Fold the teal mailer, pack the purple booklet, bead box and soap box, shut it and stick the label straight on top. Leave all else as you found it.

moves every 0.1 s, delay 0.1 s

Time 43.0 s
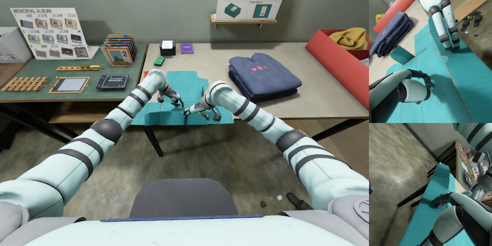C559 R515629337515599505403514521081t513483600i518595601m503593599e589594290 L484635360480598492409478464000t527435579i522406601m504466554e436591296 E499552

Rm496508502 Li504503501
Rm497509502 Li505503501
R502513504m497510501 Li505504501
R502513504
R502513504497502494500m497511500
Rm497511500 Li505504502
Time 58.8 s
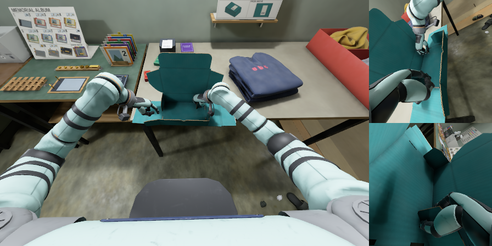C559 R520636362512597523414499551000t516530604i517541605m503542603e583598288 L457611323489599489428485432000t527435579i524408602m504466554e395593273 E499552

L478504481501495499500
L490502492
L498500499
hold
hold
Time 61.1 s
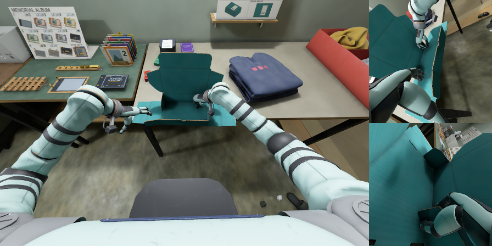C559 R520636362512597523414499551000t516530604i517541605m503542603e583598288 L449613317490599490432486428080t515530591i518390590m504393593e387594260 E499552

Lt498501498
L498502499500497500500t499497502i500504504m500505504
L494511493500491500500t500492507i500510508m500511508
L490519488500486500500t500489508i500513509m500513509
L487524486500484500500t500490506i500512508m500511507e501515468
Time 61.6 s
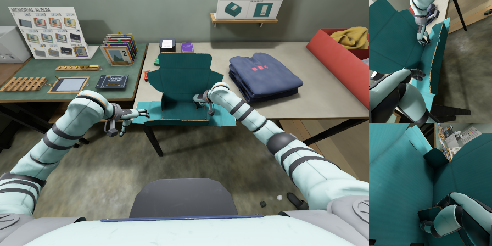C559 R520636362512597523414499551000t516530604i517541605m503542603e583598288 L447616314491599489439486422080t513526594i518395595m504396596e387596257 E499552

L491523488500483500500t500494504i500506504m500505503e505517471
L502519492499482500500t500496502i500503502m500503502
L512514497499482500500t500498501i500501500m500499500
L520510502500483500500t500504498i500504502m500502501
L521506504500486501500i500501501m500501501
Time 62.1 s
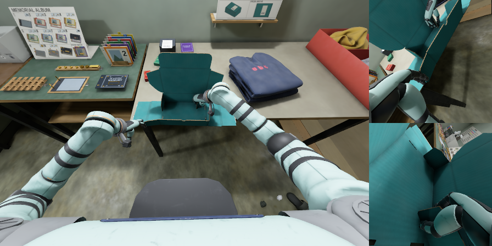C559 R520636362512597523414499551000t516530604i517541605m503542603e583598288 L448627310496599486468486406080t513517600i518405600m504403601e391604246 E499552

L513502503500492501500t500499501
L504500501t500496501m500501500
Lt500492503i500504501m500503500
Lt500490503i500506502m500504501
Lt500501500i500501500m500499500
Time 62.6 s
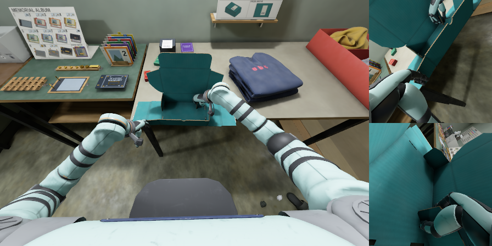C559 R520636362512597523414499551000t516530604i517541605m503542603e583598288 L453628311497599486478486404080t513515600i518407602m504406602e397608249 E499552

L501498511500499500500t500499502i500503503m500503503
L502496526500497500500t500495503i500507503m500508503
L506495536500497500500t500490503i500509503m500511502
L510496540t500487503i500509502m500511501e519499531
L517496537t500491501i500509500m500512500
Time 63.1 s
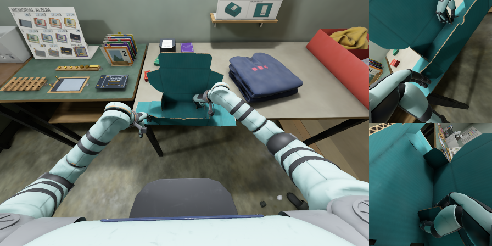C559 R520636362512597523414499551000t516530604i517541605m503542603e583598288 L454627323497599486481485403078t513507604i518416605m504417605e400607258 E499552

L524497530t500496500i500512500m500512500
L528498521t500497500i500510500m500512500
L531499512t500492500i500511500m500512500
L529499505t500488500i500511500m500512500
L524500500t500489500i500512500m500513500
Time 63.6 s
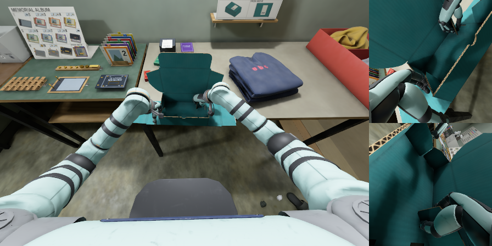C559 R520636362512597523414499551000t516530604i517541605m503542603e583598288 L467626335497599485481485403055t513499605i517431606m504432606e413606272 E499552

L519501496t500490500i501511500m500506500
L514500495t500489500i501506500m500506500
L511500495t500489500i500499500
L508501496t500498500i500502500m500501500
L505501498t500500499i500506498m500501499
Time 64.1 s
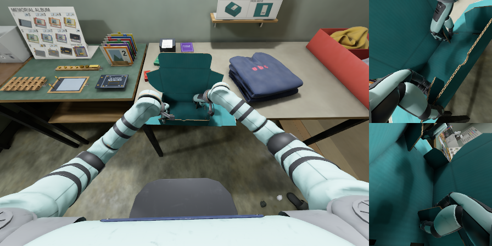C559 R520636362512597523414499551000t516530604i517541605m503542603e583598288 L477627333497599486481486403025t513482605i518443606m504445606e420607274 E499552

L504501500t500501499i500506499
L503500501t500496499i500507499m500504499
hold
L500500501
L500499501i500503500m500502500
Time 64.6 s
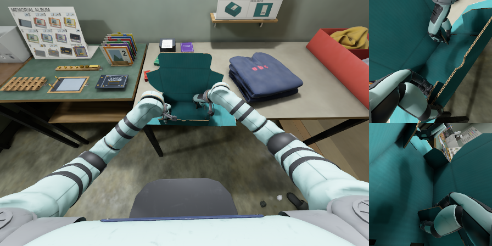C559 R520636362512597523414499551000t516530604i517541605m503542603e583598288 L479627333497599486481486403020t512481604i518449605m504448605e421608274 E499552

L500499501t501496499
Li500503499m500502500
Lt501495500i500504499m500502500
Lt501497500
Li500502500
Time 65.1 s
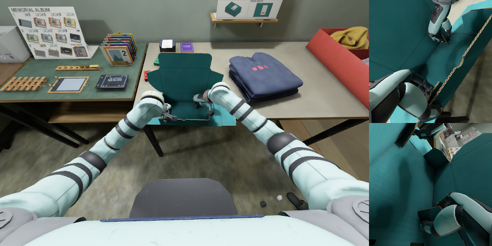C559 R520636362512597523414499551000t516530604i517541605m503542603e583598288 L479627333497599486481486403016t513480604i518452605m504450605e421608274 E499552

Lt500497500i500502500m500501500
Lm500501500
L499493503500502500500t500498500i500501500
L497483508501506499500t500501500i500500499m500499500
L493475508502510499500i500498500m500498500
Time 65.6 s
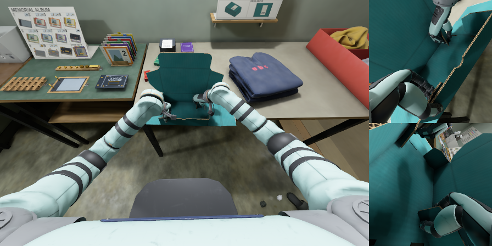C559 R520636362512597523414499551000t516530604i517541605m503542603e583598288 L479625334497599486479486403014t513479604i518453605m504452605e421607275 E499552

L488471505502513500500t500502500i500498500m500497500
L484476500505515500500t500502499i500497500m500497500
L482486493508516500500t500505500i500491500m500490500
L480496488509516501500t500510500i500484500m500486500
L480502486510515502500t500512500i500482500m500485500
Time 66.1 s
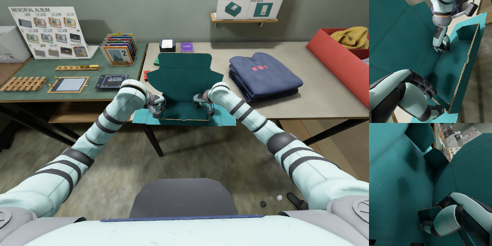C559 R520636362512597523414499551000t516530604i517541605m503542603e583598288 L472614335495600496456494410022t513483604i518449605m504447605e412603276 E499552

L480505486511515502500t500508500i500487500m500488500
L480506486511515502500t500502500m500493501
L480506486511514502500
L480506486511515502500e478500464
L480505487511515502500e478497464
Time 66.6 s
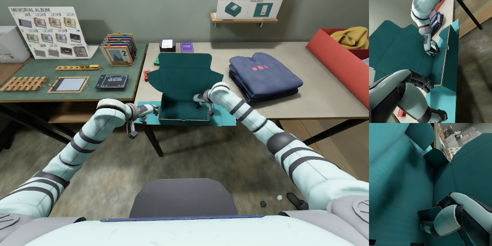C559 R520636362512597523414499551000t516530604i517541605m503542603e583598288 L461617327493598519432510427048t513492604i518431605m504430605e397604259 E499552

L480505488511515502500e478493465
L480508488511515502500e479491464
L481511489511514501500e481490464
L482515490512514500500e484489465
L484520491513514498500e486488467
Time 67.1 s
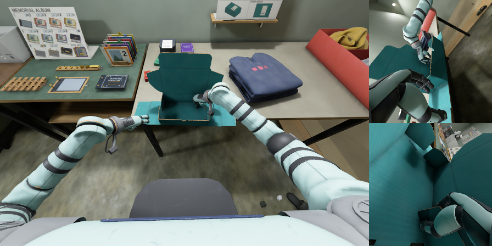C559 R520636362512597523414499551000t516530604i517541605m503542603e583598288 L449622321500590544413522456048t513491604i518431605m504430606e386601239 E499552

L485526492513514497500e487487474
L486530494514513496500
L486532495514511496500
L486531497513510497500
L491521498510508497500
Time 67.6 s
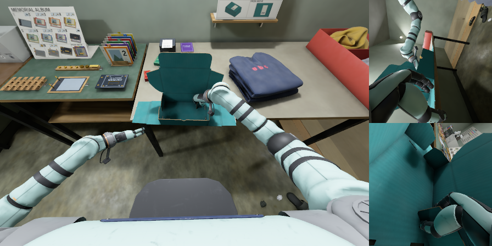C559 R520636362512597523414499551000t516530604i517541605m503542603e583598288 L442637317518576563408535484048t513491604i518431605m504430606e380594226 E499552

hold
hold
L501499500
hold
L501508506501500498500
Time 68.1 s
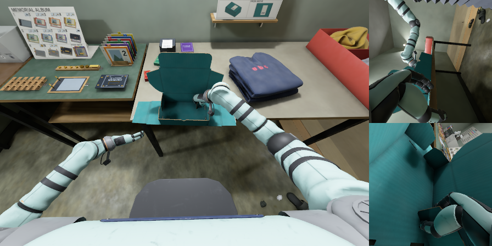C559 R520636362512597523414499551000t516530604i517541605m503542603e583598288 L440641317523571566408538492048t513491604i518431605m504430606e385600222 E499552

L501520514503499496500
L502522522503499495500
L502515528502499495500
L502503527501499495500
L502489521500499496500
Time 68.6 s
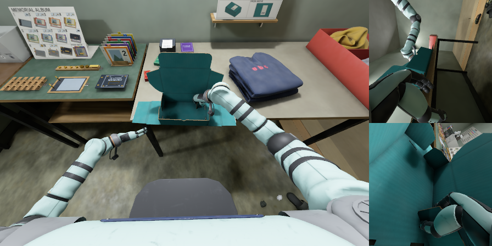C559 R520636362512597523414499551000t516530604i517541605m503542603e583598288 L441649326528566569411545492048t513491604i518431605m504430606e395610227 E499552

L505478513499501496500
L509470506497502496500e486488511
L515469503494504495500m499497500e483484514
R500509498 L521472503492507494500m499496500e485484521
R500510498 L523477503489510495500m499496500e489486527
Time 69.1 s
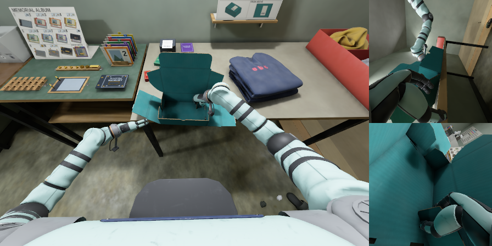C559 R520636363512596523414499551000t516530604i517541605m503542603e583598288 L447636332537567564416553493047t513491604i518431605m504433605e392607235 E499552

L522483505487512496500m499496500e493487533
L518488508486513496500m499496500e498487537
L513491511486513497500m499496500e502486539
L510494512487511499500
L508495511486509499500
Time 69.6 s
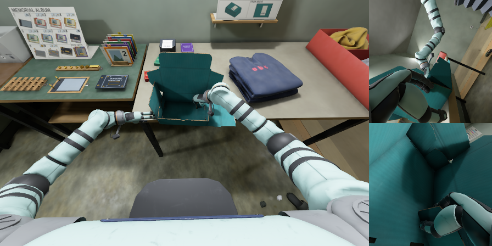C559 R520636362512596523414499551000t516530604i517541605m503542603e583598288 L456630335554576536419558499048t513491604i518431605m503431605e389599253 E499552

L506496507486502499500
L503497501487493499500m500497500
L502497497488487500500
L501497496488486500500
L501498496488486499500
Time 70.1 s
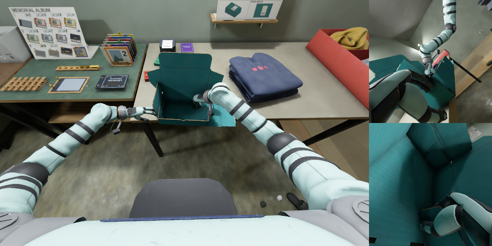C559 R520636362512596523414499551000t516530604i517541605m503542603e583598288 L458629337555581521421558481048t513491604i518431605m503430605e388595260 E499552

L502498497488486499500i500499500m501500500
L502497497488486499500m501502500
L502496497488486499500e486478503
L502496497488486500500i500498500m500502500e486473508
L502497498488487500500e488469513
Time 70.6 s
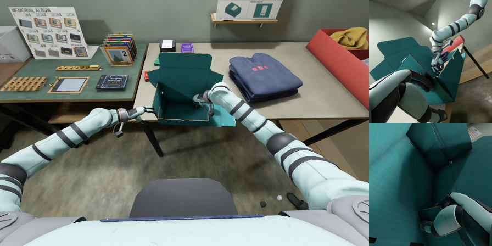C559 R520636362512596523414499551000t516530604i517541605m503542603e583598288 L459628334551585515433550445048t513491604i518432605m504429605e381587258 E499552

L502497498489488499500i500498500
L502497499491490500500
L504497499492493500500
L505496498493493499500
L503496498492489498500
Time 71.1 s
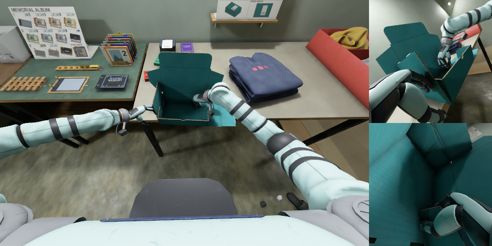C559 R520636362512596523414499551000t516530604i517541605m503542603e583598288 L460626333550586509447539425047t513491604i517432605m504430605e377567268 E499552

L501497500491485499500i501497501
L503499498494483499500i500499500
L504500497497482498500
L505501497498482497500i500501500
L505500498498482497500
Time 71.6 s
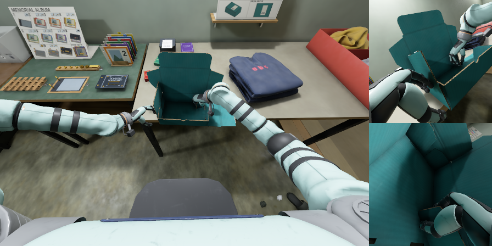C559 R520636362512596523414499551000t516530604i517541605m503542603e583598288 L461625332551585515471533410049t513491604i518430605m504430605e383547282 E499552

L506500498498482497500
L506500498499482497500
L506500498499482497500
L506499499499482496500
L507499500499482496500
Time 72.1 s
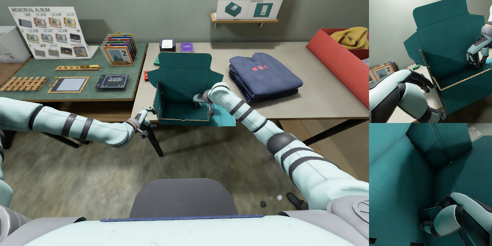C559 R520636362512597523414499551000t516530604i517541605m503542603e583598288 L464625332548582531510530405048t513491604i518430605m504430605e388550287 E499552

L507499500499482497500e513517509
L506499500499482497500
L505499500499484497500
L504499501499490498500
hold
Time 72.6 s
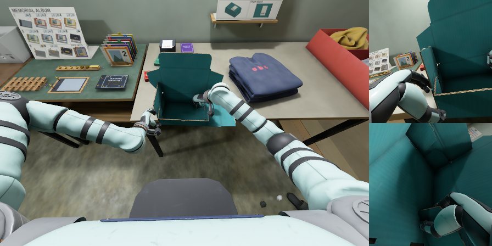C559 R520636362512597523414499551000t516530604i517541605m503542603e583598288 L467625332541580543541526413048t513491604i518430605m504430605e395559292 E499552

hold
hold
L500500500
L500499502501500500500
L500498509502499500500
L501496515505498501500
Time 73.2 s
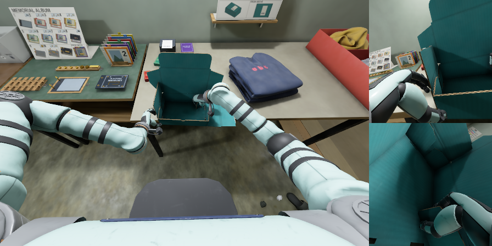C559 R520636362512597523414499551000t516530604i517541605m503542603e583598288 L467625332541580544542526413048t513491604i518430605m504430605e397559293 E499552

L502494511510497503500
L503492503513498505500
L504492499513503507500
L506493499511508509500t501498500e507498505
L506494500508511511500
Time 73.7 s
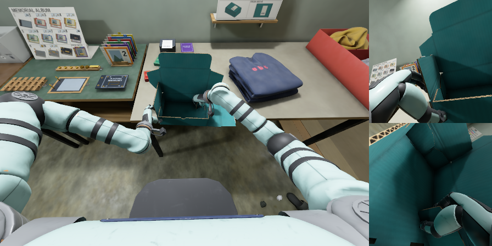C559 R520636362512597523414499551000t516530604i517541605m503542603e583598288 L468623337535574557542542420050t512493604i517430605m504430605e401562295 E499552

L507494501505512513500t501497500
L509495502499510514500t500495500i502502500m500501500
L510498503493507515500t500491500i503505500m500502500
L510500504491506516500i503506500
L510501504489504515500
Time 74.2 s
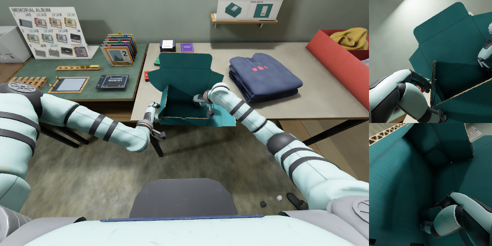C559 R520636362513596523414499551000t515530604i517540605m503542603e584598288 L470621337528578557517554418051t512493604i515428605m504430605e403555298 E499552

L509503504486501513500
R500511499 L507505504486501511500m500501500
L504505501491508507500t502493500i501505500m501502501
L502505498495515504500t502495500i501504500e489493495
R500511499 L500505497497518502500t501497500i501504500e485493492
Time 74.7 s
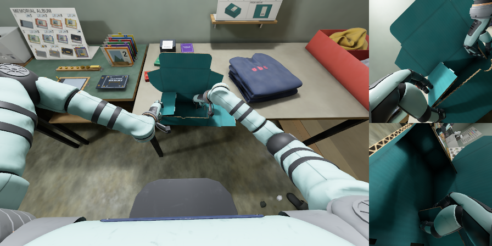C559 R520637363512596523414499551000t515530604i517541605m503542603e583598289 L472621339510592539502539408045t512489605i516430605m502432604e407547302 E499552

L500505496498520501500t500499500e482496489
L501504495499521501500t499501500i501504500
L500504495498520502500t499503500i501503500m502501501
R501510499 L499504497497520503500t500505500i501501500
L499504498496519504500t500504500m502503500
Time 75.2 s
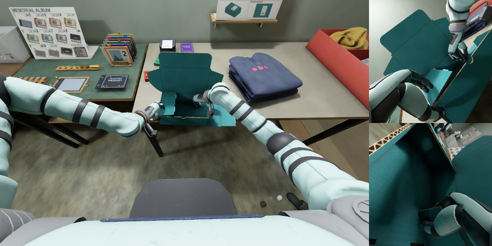C559 R520636362512596523414499551000t515530604i517540605m503542603e583598288 L471621336519592534467538414045t513487605i518430605m502428605e397543295 E499552

L499503499496519505500
L500503500496519505500m503505501
L499503501496519505500e502487500
L499503501496519505500m502505501e505487502
L500504502496519504500m502505501e505493503
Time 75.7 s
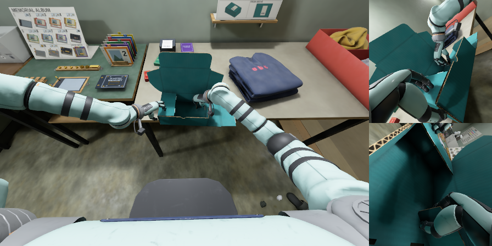C559 R520636362512597523414499551000t515530604i517541605m503542603e583598288 L470621336522595523437532429049t513491605i518430605m503428605e394537292 E499552

L501504503496519503500m502505501e499503500
L500505506497520503500
L499505509498520502500
L498505510498518502500m500500501
L498504511498518501500m500499501
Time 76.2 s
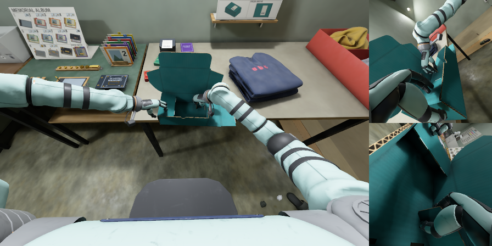C559 R520636362512597523414499551000t515530604i517541605m503542603e583598288 L470621338523596513414526457046t513491605i518431605m505434605e392542291 E499552

L499503511499519501500m500499501e501538498
L500504511499518501500e507534502
L501506513499517504500m499499500e516526509
L503507513500516507500e523515515
L504508512502513510500e523504515
